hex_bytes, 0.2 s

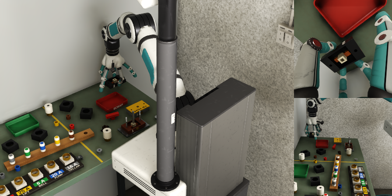R -171 1190 1857, 0 100 0, -63 0 78, 59, tips 0 -37 146, 98 -32 140, 22 31 146, -22 31 146, -98 -32 140. Base. Camera 1250, -1 57 82, 100 1 0

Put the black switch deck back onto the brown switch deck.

8D45D570D800800800B748008008007CF80E81B80080080080080080083180E81B800800800
